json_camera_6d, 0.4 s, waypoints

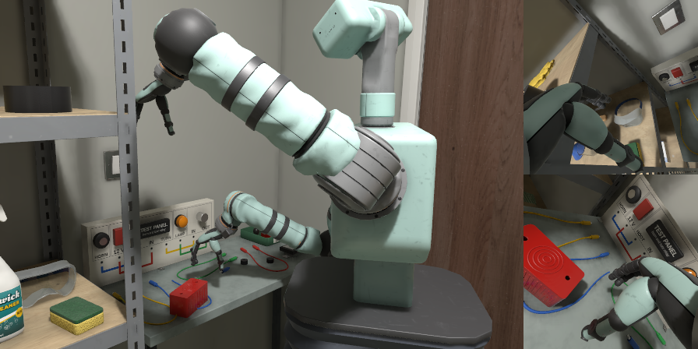R -154 253 1221, -2 98 18, -92 -9 38, 74, tips 13 -4 104, 18 83 106, 3 82 105. L -248 -98 960, -2 98 18, 98 6 -21, 81, tips 13 10 103, 18 -89 104, 3 -90 105. Base. Camera 564, 2 -98 -18
{"right": {"position": [-0.154, 0.253, 1.221], "rotation": [-0.392, 0.163, -0.905, -0.920, -0.088, 0.383], "gripper": 0.074, "thumb": [0.013, -0.004, 0.104], "index": [0.018, 0.083, 0.106], "middle": [0.003, 0.082, 0.105]}, "left": {"position": [-0.248, -0.098, 0.960], "rotation": [0.219, -0.176, 0.960, 0.976, 0.057, -0.212], "gripper": 0.081, "thumb": [0.013, 0.010, 0.103], "index": [0.018, -0.089, 0.104], "middle": [0.003, -0.090, 0.105]}, "base": [0.000, 0.000, 0.000]}

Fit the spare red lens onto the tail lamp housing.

{"right": {"position": [-0.190, 0.270, 1.146], "rotation": [-0.380, 0.164, -0.910, -0.925, -0.084, 0.371], "gripper": 0.075, "thumb": [0.013, -0.004, 0.104], "index": [0.018, 0.082, 0.105], "middle": [0.003, 0.082, 0.105]}, "left": {"position": [-0.248, -0.098, 0.959], "rotation": [0.219, -0.176, 0.960, 0.976, 0.056, -0.212], "gripper": 0.081, "thumb": [0.013, 0.010, 0.103], "index": [0.018, -0.089, 0.104], "middle": [0.003, -0.090, 0.105]}, "base": [0.000, 0.000, 0.000]}
